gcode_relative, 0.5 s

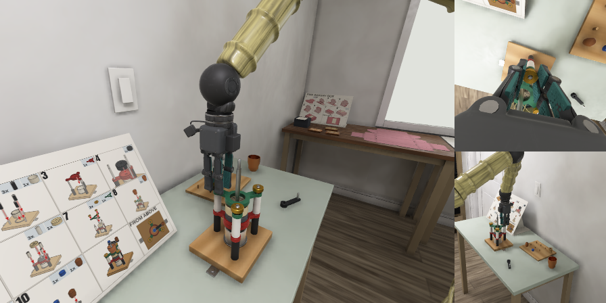R 790 -213 169, 0 1 -100, -51 -86 -1, 23. Base. Camera 768 244 423, 0 -94 -35, -100 -1 3

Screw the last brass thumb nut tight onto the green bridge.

G91 G1 X0.0 Y0.5 Z0.7 A-0.2 B0.2 C-1.3 S36.0
